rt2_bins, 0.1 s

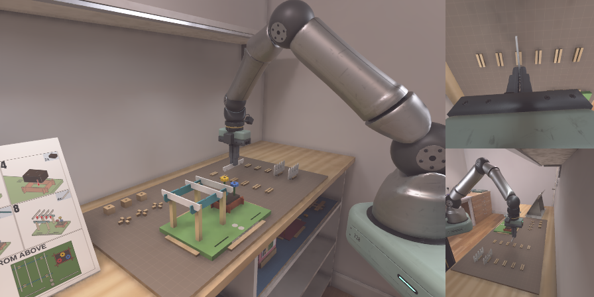R 335 -469 888, 0 0 -100, -69 72 0, 2. Base. Camera 521 447 1202, -15 -95 -27, -99 15 0

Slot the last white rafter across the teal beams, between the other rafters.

0 136 143 139 127 128 146 255 128 128 128
